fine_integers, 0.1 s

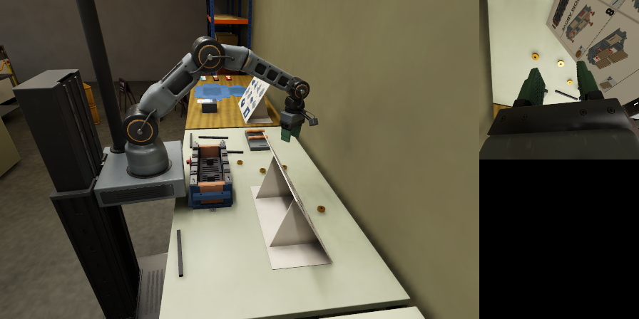R 605 5 248, -1 0 -100, -85 -52 1, 52. Base. Camera 192 -845 682, 20 84 -51, 97 -23 2
60529,501,24767,27387,-15308,-182,5187,0,0,0

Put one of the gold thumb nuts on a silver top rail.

62517,4911,22059,28419,-13374,-57,5187,12,0,-2
